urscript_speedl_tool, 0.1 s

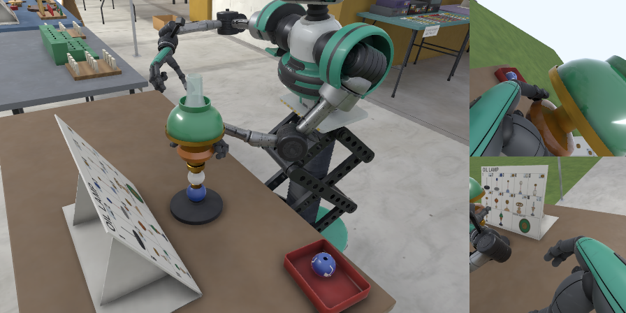R -187 417 1067, 50 72 -48, -69 0 -72, 75, tips 15 1 125, 24 92 126, 6 91 125, -10 40 66, -22 39 60. L -72 432 692, -27 -2 -96, -96 0 27, 96, tips 15 11 123, 24 -105 125, 7 -106 125, -10 -40 66, -21 -39 60. Base. Camera 618, 3 55 84, 100 -5 0

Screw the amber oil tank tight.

speedl(in_tool([0.000, 0.000, 0.000, 0.00, 0.00, 0.00]), a=5) # right
rq_move(55) # right
set_thumb([0.000, 0.000, 0.000]) # right
set_index([0.000, 0.000, 0.000]) # right
set_middle([0.000, 0.000, 0.000]) # right
set_ring([0.000, 0.000, 0.000]) # right
set_little([0.000, 0.000, 0.000]) # right
speedl(in_tool([0.000, 0.000, 0.000, 0.00, 0.00, 0.00]), a=5) # left
rq_move(0) # left
set_thumb([0.000, 0.000, 0.000]) # left
set_index([0.000, 0.000, 0.000]) # left
set_middle([0.000, 0.000, 0.000]) # left
set_ring([0.000, 0.000, 0.000]) # left
set_little([0.000, 0.000, 0.000]) # left
set_base([0.000, 0.000, 0.00])
